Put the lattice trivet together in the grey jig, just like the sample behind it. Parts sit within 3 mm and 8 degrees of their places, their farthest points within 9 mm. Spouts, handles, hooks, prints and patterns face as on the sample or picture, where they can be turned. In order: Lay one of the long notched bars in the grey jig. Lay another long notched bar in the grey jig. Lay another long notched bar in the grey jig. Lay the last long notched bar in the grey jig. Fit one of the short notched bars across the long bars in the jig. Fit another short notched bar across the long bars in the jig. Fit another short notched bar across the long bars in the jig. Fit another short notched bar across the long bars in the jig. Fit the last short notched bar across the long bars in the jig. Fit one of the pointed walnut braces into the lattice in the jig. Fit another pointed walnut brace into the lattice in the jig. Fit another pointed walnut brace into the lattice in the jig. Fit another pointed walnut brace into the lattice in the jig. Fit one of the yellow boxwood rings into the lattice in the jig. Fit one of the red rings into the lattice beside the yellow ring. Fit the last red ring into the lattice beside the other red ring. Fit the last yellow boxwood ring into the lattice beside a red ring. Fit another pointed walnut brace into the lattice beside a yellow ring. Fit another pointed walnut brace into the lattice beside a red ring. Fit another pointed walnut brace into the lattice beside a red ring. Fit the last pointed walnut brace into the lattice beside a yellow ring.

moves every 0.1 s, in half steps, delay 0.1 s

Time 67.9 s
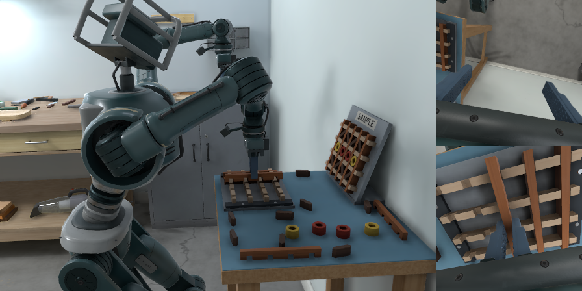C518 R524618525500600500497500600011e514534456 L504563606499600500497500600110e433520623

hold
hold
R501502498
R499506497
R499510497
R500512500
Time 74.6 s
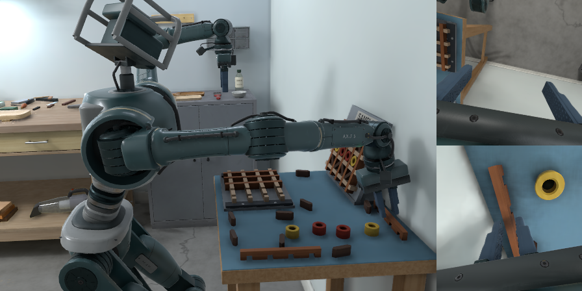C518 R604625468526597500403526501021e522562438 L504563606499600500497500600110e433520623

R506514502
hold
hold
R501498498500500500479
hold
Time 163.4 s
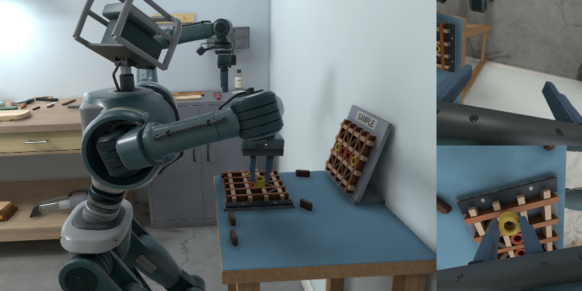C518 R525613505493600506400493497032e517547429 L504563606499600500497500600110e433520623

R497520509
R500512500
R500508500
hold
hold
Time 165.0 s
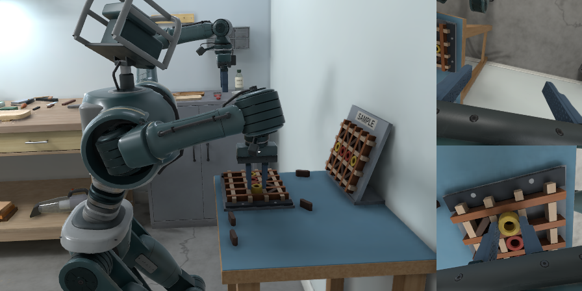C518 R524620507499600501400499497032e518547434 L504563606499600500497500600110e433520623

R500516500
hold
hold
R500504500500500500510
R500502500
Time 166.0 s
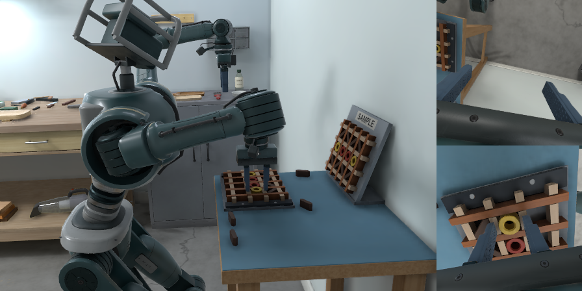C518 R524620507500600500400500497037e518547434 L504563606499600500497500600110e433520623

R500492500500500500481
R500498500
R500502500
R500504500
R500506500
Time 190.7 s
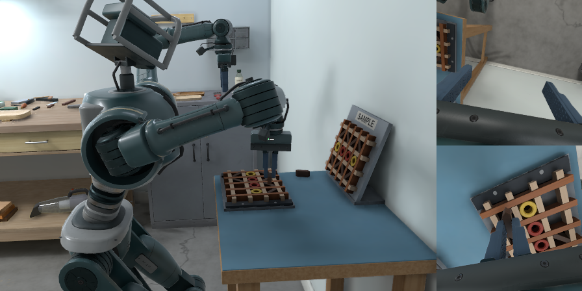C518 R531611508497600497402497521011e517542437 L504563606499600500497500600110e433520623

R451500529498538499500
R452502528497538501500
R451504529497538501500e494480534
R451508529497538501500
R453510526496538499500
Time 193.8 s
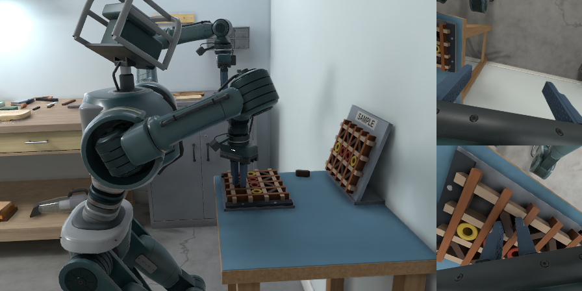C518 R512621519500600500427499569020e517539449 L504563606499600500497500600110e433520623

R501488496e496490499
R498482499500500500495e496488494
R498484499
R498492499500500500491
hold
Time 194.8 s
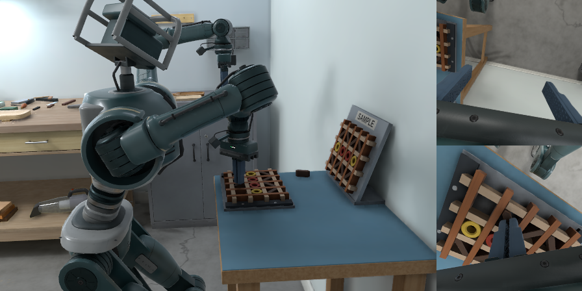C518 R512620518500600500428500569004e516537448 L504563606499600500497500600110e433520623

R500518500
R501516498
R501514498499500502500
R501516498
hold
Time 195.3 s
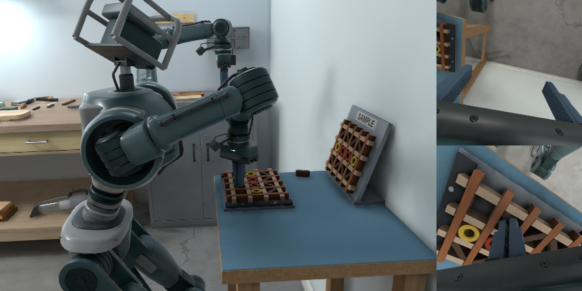C518 R512622518499600500428499569004e517539449 L504562606499600500497500600110e433520623

hold
R501496498
R503474499500502500518
R513450507503514499500
R526438516508526496500
R546452527510534495500e489476500
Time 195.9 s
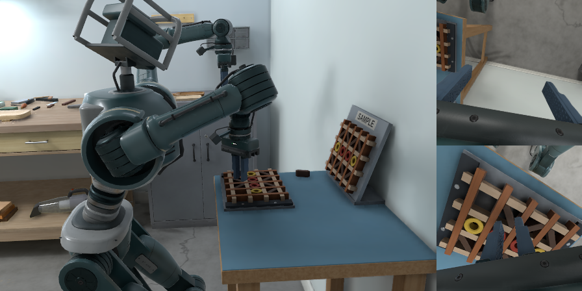C518 R514613520500600502434499575022e515535447 L504562606499600500497500600110e433520623

R560468534510536497500
R565486538510536497500
R569494539510536497500
R569500539511536498500
R569500539511534498500
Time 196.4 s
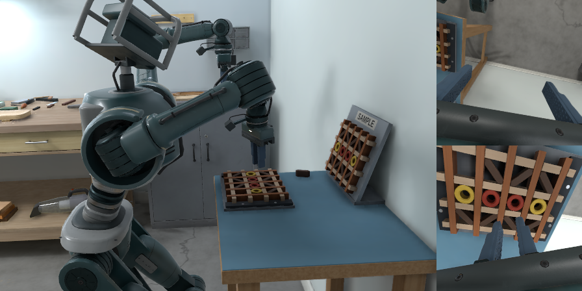C518 R531609529505599510462493592022e516536452 L504563606499600500497500600110e433520623

R567500539511534498500e504514531
R569498539513534500500e503514533
R569498539513536500500
R569502539513534500500
R568504541513534500500
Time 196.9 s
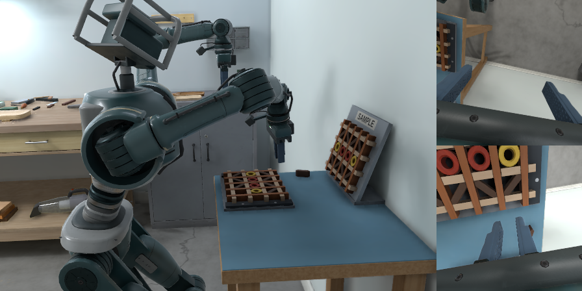C518 R549609539509598518492483598022e517541461 L504562606499600500497500600110e433520623

R569506539515534501500
R565514538515534501500
R560524534514534503500
R542534525512528502500
R524538515508522501500e500522519
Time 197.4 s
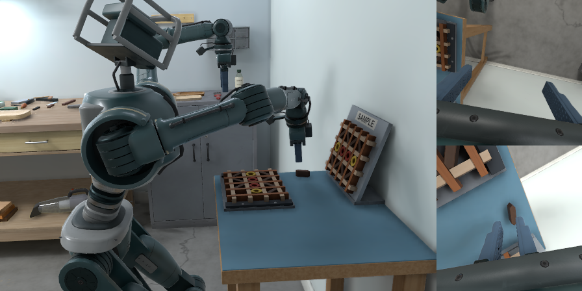C518 R565614548513596526521472594022e518552471 L504563606499600500497500600110e433520623

R512532508504512499500
R507522505
R501512503
hold
hold
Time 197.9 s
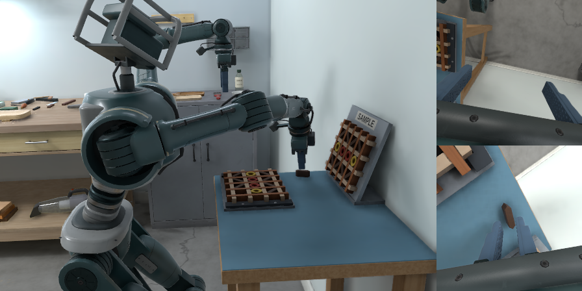C518 R566619549515595527526470592022e518554473 L504563606499600500497500600110e433520623

R502518505
R507534509
R507540511
R506530508
R501518504
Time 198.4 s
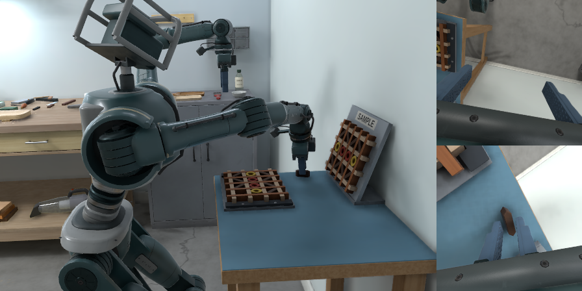C518 R568626552515595527526470592022e517560476 L504563606499600500497500600110e433520623

hold
R500500500
R500498500502500501479
hold
R500500500500500500500
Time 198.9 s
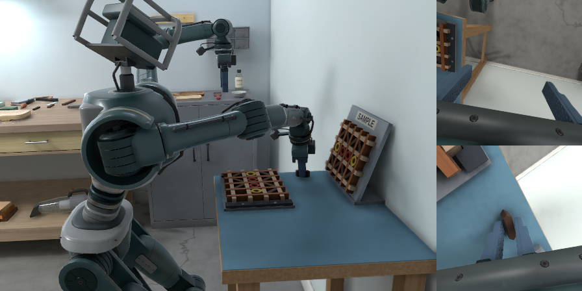C518 R568626552515595528526469592012e517560476 L504563606499600500497500600110e433520623

hold
hold
hold
R496474492
R489448483
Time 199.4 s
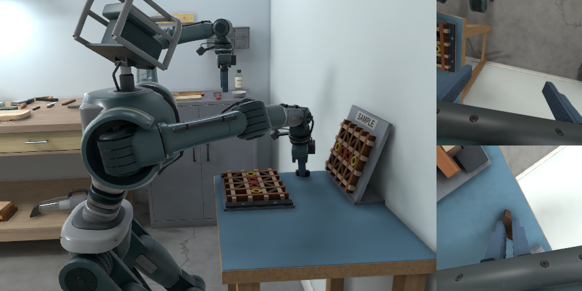C518 R567625551515595527526470592011e518559475 L504563606499600500497500600110e433520623

R473430469496508505500e501436462
R453434460494514511500e496428456
R433452449492518512500
R420480438490518511500
R416494432490520511500
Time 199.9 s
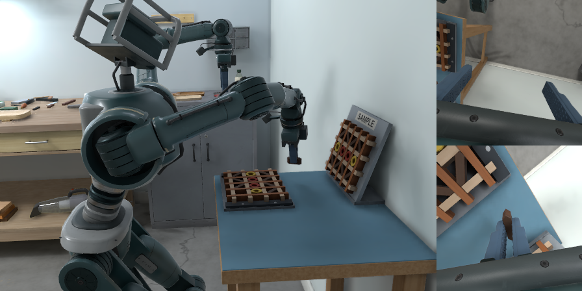C518 R554612540511597521538476589011e517542462 L504563606499600500497500600110e433520623

R414500431490520511500e487448442
R413502433490520511500e482450449
R412502431490520511500e479454450
R414502431490520509500e478458454
R416502432490520509500e477462458
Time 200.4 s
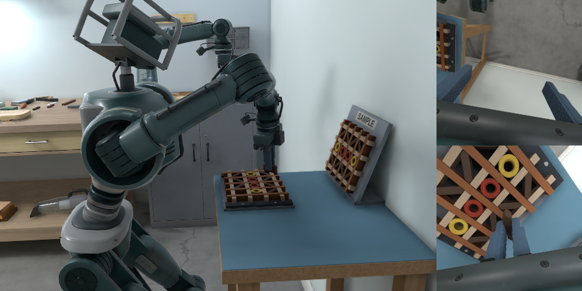C518 R532611522506599511555487582011e512530448 L504563606499600500497500600110e433520623

R415504434488520509500e477464462
R417508435488520509500e477470469
R432518446491516507500e482478479
R450528461493512508500
R473526480494508504500
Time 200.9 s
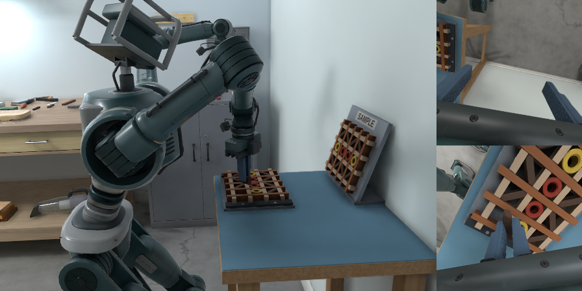C518 R513614508500600503568498574011e507523441 L504563606499600500497500600110e433520623

R489520494
R500512500
R502508501
hold
hold
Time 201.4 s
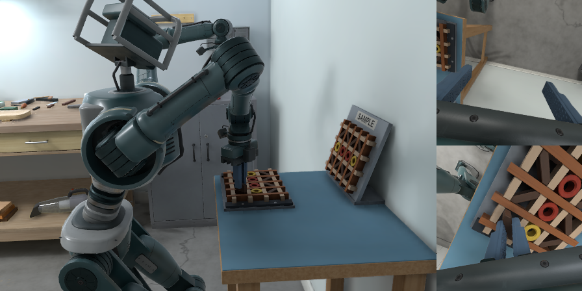C518 R512618507500600501569499573011e508524442 L504563606499600500497500600110e433520623

R500500500
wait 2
R500504500
R502506501
R503506499
R503504497499500497500
R501502498496500494500
R500502500493500491500
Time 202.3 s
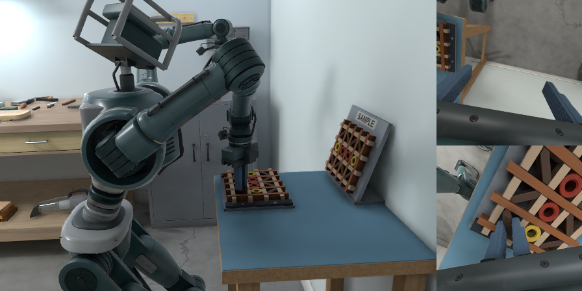C518 R513619507501600501569499573011e508523443 L504563606499600500497500600110e433520623

R500510500494500494500
R498518499
R498518499
R500516500
R500512500497500501500
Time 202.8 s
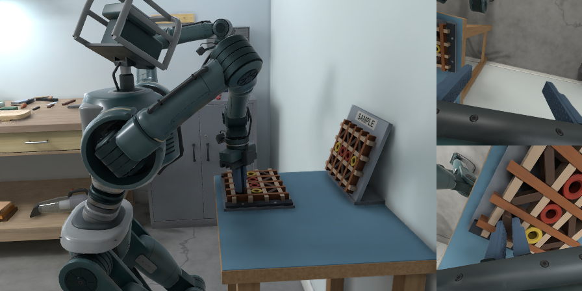C518 R512621507505600498569498573011e508523447 L504562606499600500497500600110e433520623

hold
hold
R500504500500500500510
R500500500
hold
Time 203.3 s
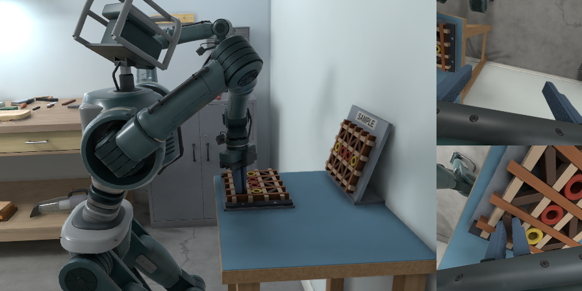C518 R512621507505600497569499573018e508523447 L504563606499600500497500600110e433520623

R501496498
R500484500504500506500
R500474500507500511495
R500480500
R500490500503500503491
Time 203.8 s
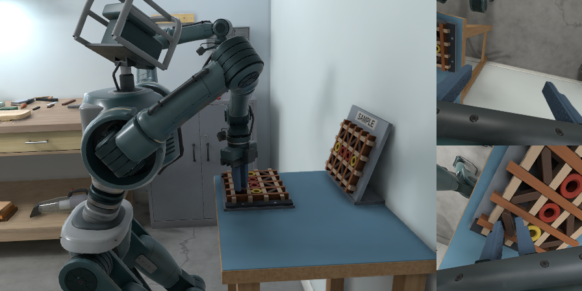C518 R512618507500600500569500573016e508524443 L504562606499600500497500600110e433520623

R500500500
R500502500500500500500
R500504500
R500506500
R500516500
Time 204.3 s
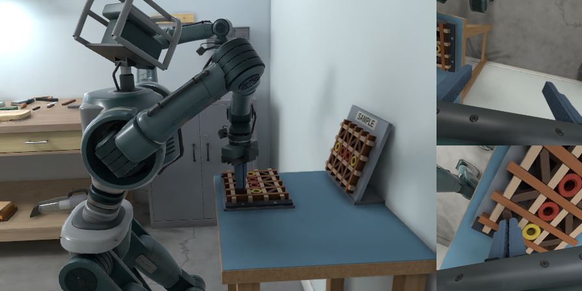C518 R512618507500600500569500573004e508524442 L504563606499600500497500600110e433520623

R500526500
R499526497
R499522497499500502500e505506510
R499518497
R499516497
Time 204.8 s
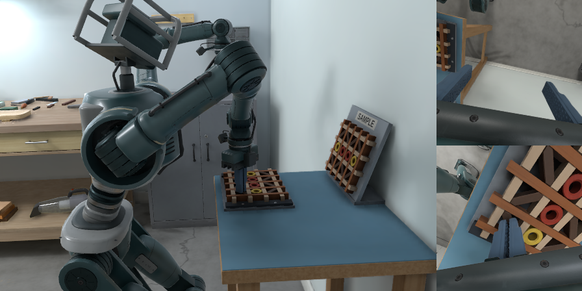C518 R512621507500600501569500573004e509525444 L504563606499600500497500600110e433520623

R499518497
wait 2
R499498497
R499474497499500502540
R501432504500500500540
R502402511500500500540
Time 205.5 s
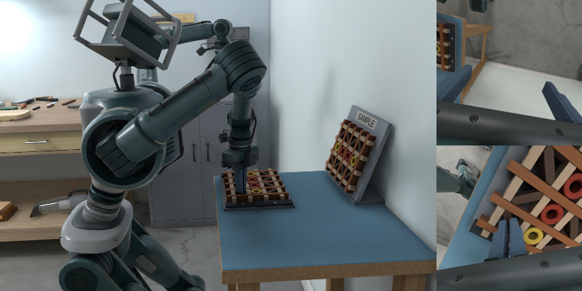C518 R512618507499600500569501573014e508523442 L505563606499600500497500600110e433520623

R509394529500500500540e473464499
R515406548500500500540
R523430572498500499540
R529458587500500500540
R529484585500500500540
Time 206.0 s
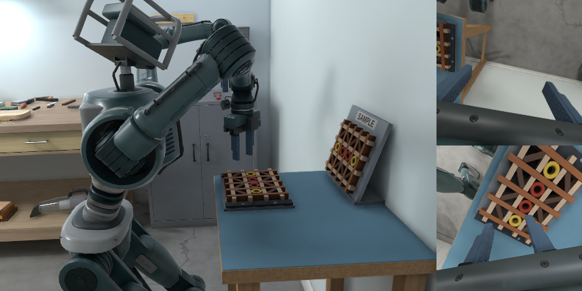C518 R516595518500600500569500573059e505519450 L504562606499600500497500600110e433520623

R524496570
R514500539
R505500515
hold
hold
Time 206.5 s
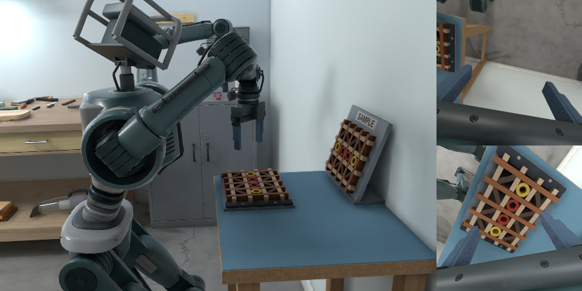C518 R521594530500600500569500573094e506521459 L504563606499600500497500600110e433520623

hold
hold
hold
hold
hold
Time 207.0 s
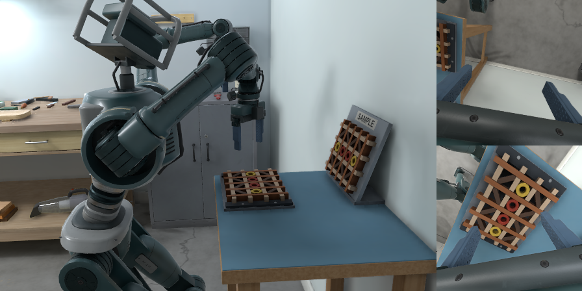C518 R521594530500600500569500573094e506521459 L504563606499600500497500600110e433520623

hold
hold
hold
hold
hold
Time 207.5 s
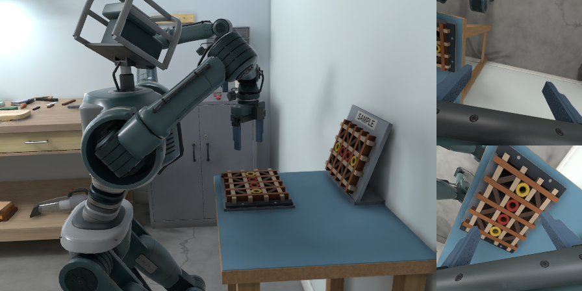C518 R521594530500600500569500573094e506521459 L504563606499600500497500600110e433520623

done
